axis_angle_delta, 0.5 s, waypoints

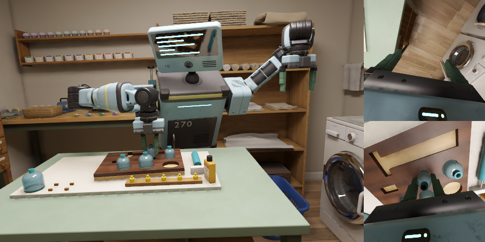R 445 -237 68, 0 1 -100, 17 99 1, 33. L 493 332 281, 0 0 -100, 0 100 0, 110. Base. Camera 1310 -259 344, -97 16 -19, 17 98 -4

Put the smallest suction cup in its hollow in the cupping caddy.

right position: 0.0 0.0 -1.3; rotation: 0.27 -0.90 0.33 0.1; gripper: 2.7
left position: 0.0 0.0 0.0
base: 0.0 0.0 0.0
